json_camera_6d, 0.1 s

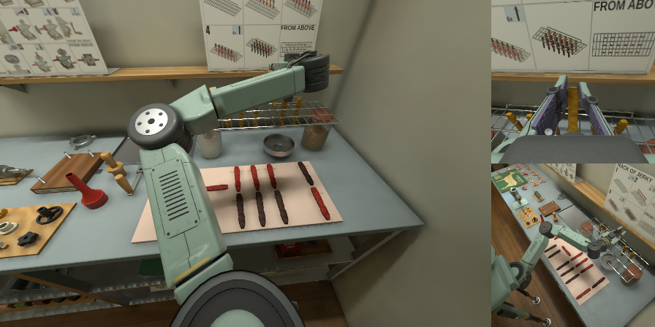R 109 -333 589, -20 -50 84, 98 -11 17, 19. Base. Head -6 43. Camera 477, 0 -73 -68
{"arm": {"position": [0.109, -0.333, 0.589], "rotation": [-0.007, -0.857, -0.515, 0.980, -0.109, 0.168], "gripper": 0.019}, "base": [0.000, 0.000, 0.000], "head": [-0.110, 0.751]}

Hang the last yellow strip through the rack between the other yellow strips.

{"arm": {"position": [0.107, -0.335, 0.619], "rotation": [0.007, -0.788, -0.615, 0.980, -0.119, 0.163], "gripper": 0.011}, "base": [0.000, 0.000, 0.000], "head": [-0.109, 0.751]}
